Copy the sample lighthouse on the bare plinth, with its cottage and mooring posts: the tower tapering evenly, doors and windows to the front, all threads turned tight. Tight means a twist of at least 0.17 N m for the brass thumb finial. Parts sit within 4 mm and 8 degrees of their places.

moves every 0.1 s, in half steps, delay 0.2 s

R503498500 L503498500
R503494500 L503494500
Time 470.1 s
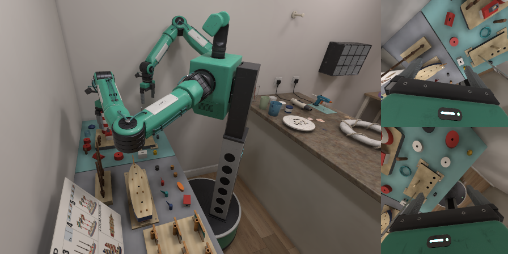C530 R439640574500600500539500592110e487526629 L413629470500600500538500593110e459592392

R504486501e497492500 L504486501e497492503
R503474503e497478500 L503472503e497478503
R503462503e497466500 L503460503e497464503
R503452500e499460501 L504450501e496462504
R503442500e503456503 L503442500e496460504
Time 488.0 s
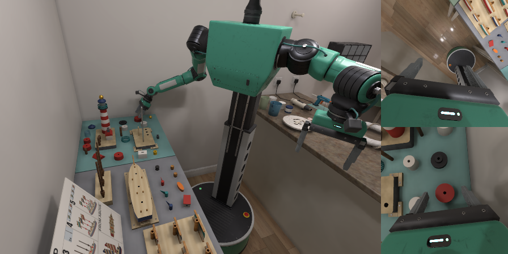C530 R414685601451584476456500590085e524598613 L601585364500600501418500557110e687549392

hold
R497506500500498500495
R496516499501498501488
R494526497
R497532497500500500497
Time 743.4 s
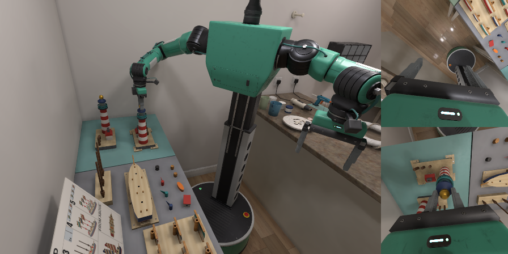C530 R440630521500600500549500413034e458565611 L601586364500600501418500557110e687549392

R501498501499448501466
R501498501499476501500
R501500501500494500500
hold
R501500501500514500500
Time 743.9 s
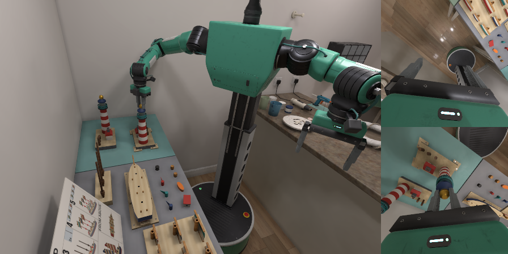C530 R440630521500600500587500450024e456560611 L601586364500600501418500557110e687549392

R501500501500536500500
R501500501499566499500
R501500501499594499500
R501498501499612499500
R501498501499620499500
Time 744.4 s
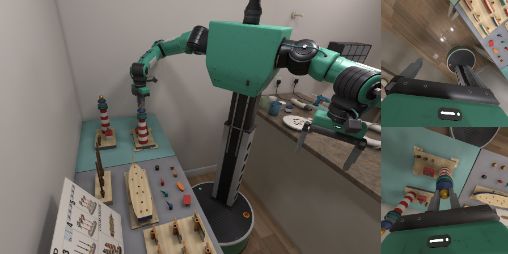C530 R440630521500600500566500425023e457563611 L601586364500600501418500557110e687549392

R501498501499620499500e534564493
R501498501499618499500
R501498501499618499500
R501498501500620500500
R501498501500618500500e525546488
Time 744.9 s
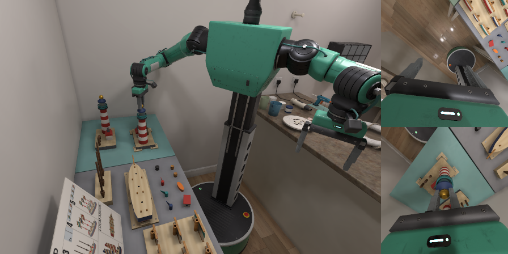C530 R440630521500600500466501406023e465577610 L601585364500600501418500557110e687549392

R501498501499618501500e514524494
R501498501499618501500e504506498
R501498501499618499500e500502500
R501498501497618500500e499496501
R501498501500618500500e499502499
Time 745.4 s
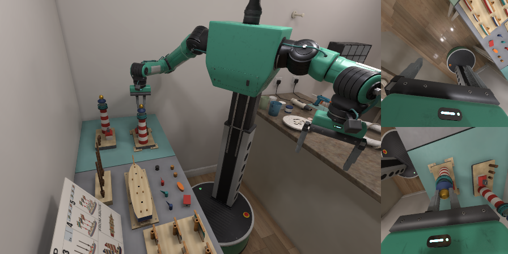C530 R440630521500600501401500485023e470586608 L601585364500600501418500557110e687549392

R501498501500618500500e500502497
R501498501500620500500e500502500
R501498501500620500500e494496500
R500498503500620500500e494492503
R500498503499620499500e501502499
